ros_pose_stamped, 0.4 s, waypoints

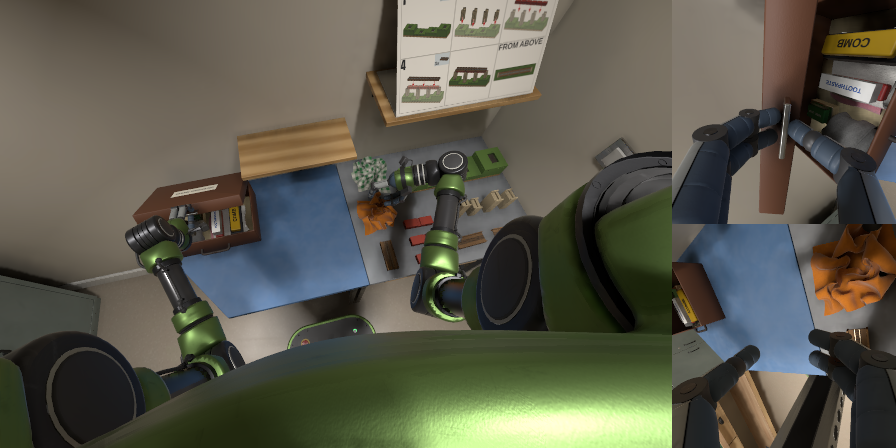R 489 -258 251, 13 48 -87, -22 -84 -50, 46, tips 0 -32 145, 12 31 147, -12 31 147. L 570 340 253, 84 -1 -55, -55 0 -84, 7, tips 0 12 144, 12 -12 145, -12 -13 146. Base. Camera 91 -14 1027, 40 -10 -91, -24 -97 0
right_pose: {position: {x: 0.4889, y: -0.2575, z: 0.2511}, orientation: {x: -0.958, y: 0.125, z: -0.035, w: 0.254}}
right_gripper: {position: 0.0465}
right_thumb: {thumb_x: 0.0000, thumb_y: -0.0321, thumb_z: 0.1453}
right_index: {index_x: 0.0115, index_y: 0.0315, index_z: 0.1469}
right_middle: {middle_x: -0.0115, middle_y: 0.0314, middle_z: 0.1469}
left_pose: {position: {x: 0.5702, y: 0.3402, z: 0.2534}, orientation: {x: -0.620, y: 0.625, z: -0.338, w: 0.333}}
left_gripper: {position: 0.0071}
left_thumb: {thumb_x: 0.0000, thumb_y: 0.0120, thumb_z: 0.1441}
left_index: {index_x: 0.0115, index_y: -0.0116, index_z: 0.1450}
left_middle: {middle_x: -0.0115, middle_y: -0.0128, middle_z: 0.1455}
base: {forward: 0.0000, left: 0.0000, turn_left: 0.000}

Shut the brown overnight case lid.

right_pose: {position: {x: 0.4889, y: -0.2575, z: 0.2510}, orientation: {x: -0.958, y: 0.125, z: -0.035, w: 0.255}}
right_gripper: {position: 0.0470}
right_thumb: {thumb_x: 0.0000, thumb_y: -0.0315, thumb_z: 0.1453}
right_index: {index_x: 0.0115, index_y: 0.0310, index_z: 0.1469}
right_middle: {middle_x: -0.0115, middle_y: 0.0310, middle_z: 0.1469}
left_pose: {position: {x: 0.5500, y: 0.3407, z: 0.2236}, orientation: {x: -0.600, y: 0.605, z: -0.372, w: 0.369}}
left_gripper: {position: 0.0068}
left_thumb: {thumb_x: 0.0000, thumb_y: 0.0117, thumb_z: 0.1440}
left_index: {index_x: 0.0115, index_y: -0.0120, index_z: 0.1451}
left_middle: {middle_x: -0.0115, middle_y: -0.0129, middle_z: 0.1455}
